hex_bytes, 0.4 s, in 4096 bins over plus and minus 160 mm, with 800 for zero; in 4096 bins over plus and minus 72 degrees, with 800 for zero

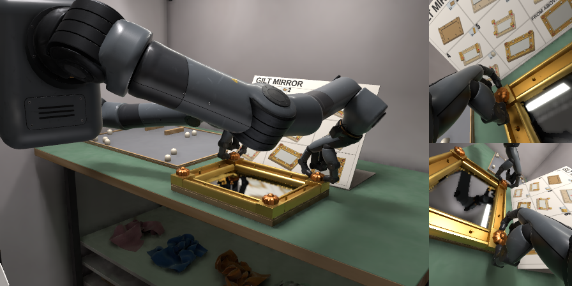R 267 348 1003, -1 100 1, -53 -1 85, 18, tips 17 23 107, 26 71 109, 6 44 75, -13 40 66. L 55 346 1191, 1 100 1, -65 1 -76, 19, tips 17 -22 108, 26 -71 109, 6 -43 74, -13 -40 67. Base. Camera 393, 0 25 97, 100 -1 0

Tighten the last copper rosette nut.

7FF7E08048007F9AE5FFC8138B57BE7F17467B58007FE7C48018017C98147E57FF7FF80AAE2FBF81573E7C37F08B37B18007FF7C97FF8007C9800800800
